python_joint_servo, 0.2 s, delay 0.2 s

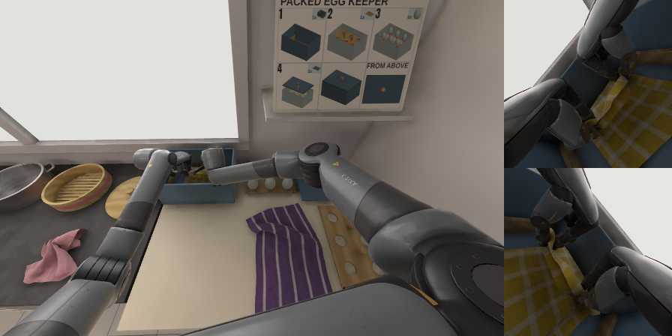R joints 72 20 -94 68 32 -46 79, 684 66 864, 12 -3 -99, 96 26 11, 1, tips 15 31 124, 24 48 124, 6 48 125, -14 42 57. L joints 31 18 -16 75 37 -58 -21, 699 168 866, 12 -2 -99, -80 59 -11, 0, tips 17 -27 123, 23 -44 122, 6 -43 123, -14 -43 56. Torso joints 702. Base. Camera 128 -16 1456, 66 -14 -74, -20 -98 0
right.servo_j([1.249, 0.354, -1.646, 1.185, 0.557, -0.802, 1.380])
right.gripper.move(0.001)
right.move_thumb(0.015, 0.031, 0.124)
right.move_index(0.024, 0.048, 0.124)
right.move_middle(0.006, 0.048, 0.125)
right.move_ring(-0.014, 0.042, 0.057)
left.servo_j([0.546, 0.323, -0.273, 1.317, 0.654, -1.019, -0.359])
left.gripper.move(0.000)
left.move_thumb(0.017, -0.027, 0.123)
left.move_index(0.023, -0.044, 0.122)
left.move_middle(0.006, -0.043, 0.123)
left.move_ring(-0.014, -0.043, 0.056)
torso.move(0.702)
base.move(0.000, 0.000, 0.000)

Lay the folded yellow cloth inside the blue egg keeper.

right.servo_j([1.233, 0.307, -1.667, 1.124, 0.737, -0.762, 1.291])
right.gripper.move(0.000)
right.move_thumb(0.018, 0.047, 0.119)
right.move_index(0.023, 0.041, 0.122)
right.move_middle(0.006, 0.042, 0.121)
right.move_ring(-0.013, 0.042, 0.057)
left.servo_j([0.561, 0.316, -0.296, 1.232, 0.679, -1.085, -0.350])
left.move_thumb(0.018, -0.036, 0.121)
left.move_index(0.023, -0.041, 0.121)
left.move_middle(0.006, -0.041, 0.121)
left.move_ring(-0.013, -0.042, 0.057)
